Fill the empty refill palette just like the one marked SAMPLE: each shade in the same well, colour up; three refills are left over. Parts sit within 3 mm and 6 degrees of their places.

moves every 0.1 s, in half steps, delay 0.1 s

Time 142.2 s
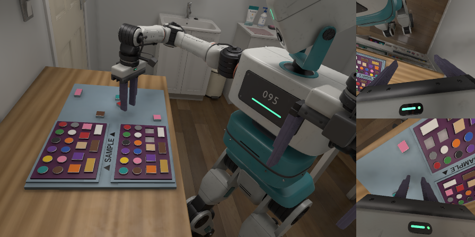C535 R471628439500600499448499414038e506575504 L568578314500600500555500417128e633531283

R467514556502528500500
R478512535500518502500
R489510521500508502500
hold
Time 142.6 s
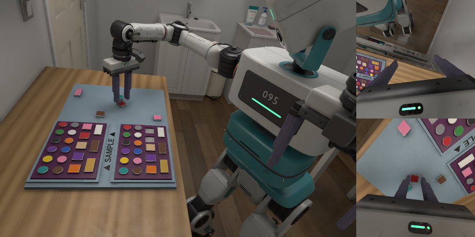C535 R464630450501600500433500426038e511574508 L568578314500600500555500417128e633531283

R498502502
hold
hold
R500514498500498500500
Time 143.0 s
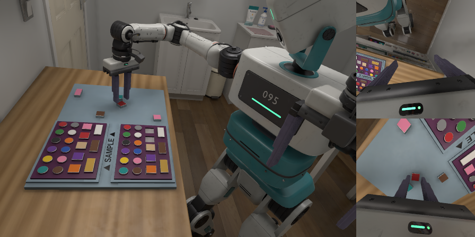C535 R463631452500600500432500427038e512574509 L568578314500600500555500417128e633531283

R500528498
R500526500
R500516500500500500483
R502506500500498500500
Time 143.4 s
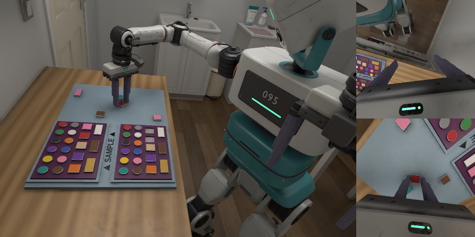C535 R463636452500600500432500426038e512574509 L568578314500600500555500417128e633531283

R500502500
hold
hold
hold
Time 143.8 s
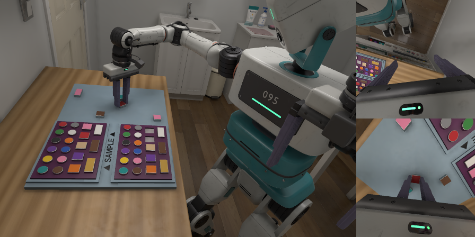C535 R463636452500600500433500426029e512574509 L568578314500600500555500417128e633531283

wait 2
R502482498500500500490
R508466492500496500500
R521462471500484500500
R534470450500472500500
